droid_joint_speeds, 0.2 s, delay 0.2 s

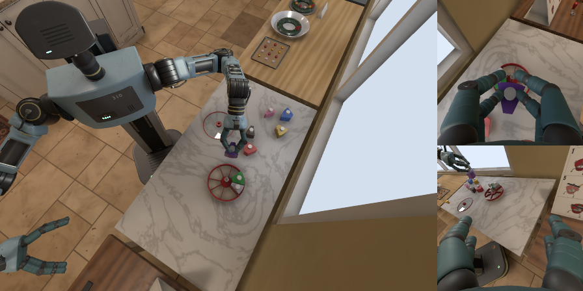R joints 58 54 -27 82 -64 90 -123, 535 -239 298, 16 83 -53, 89 -36 -30, 112, tips 19 -66 131, 19 66 131, -19 66 131, -19 -66 131. L joints -39 68 63 128 94 -71 84, 438 362 257, 64 -33 -69, -45 -89 0, 11, tips 19 14 131, 19 -14 131, -19 -16 132, -19 17 132. Torso joints 654. Base. Camera 672 195 946, -35 16 -92, 39 92 1

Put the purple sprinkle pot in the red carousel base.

[0.00, 0.00, 0.00, 0.01, 0.00, 0.00, 0.00, 0.00, 0.000, 0.000, 0.000, 0.000, 0.000, 0.000, 0.000, 0.000, 0.000, 0.000, 0.000, 0.000, -0.26, 0.93, -0.55, -0.53, 0.84, 0.88, -0.96, 0.89, 0.000, 0.000, 0.000, 0.000, 0.000, 0.000, 0.000, 0.000, 0.000, 0.000, -0.005, 0.000, 0.000, 0.000, 0.000, 0.00]
